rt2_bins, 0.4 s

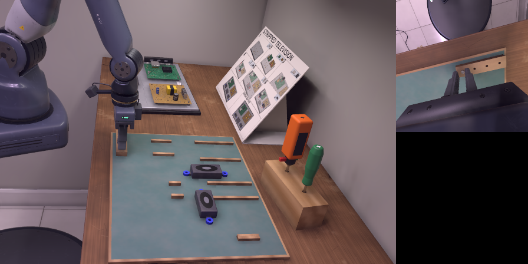R 278 -174 45, 0 0 -100, 32 95 0, 17. Base. Camera -112 -1053 635, 51 71 -48, 85 -51 14

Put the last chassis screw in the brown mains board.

0 128 129 124 128 128 128 216 128 128 128
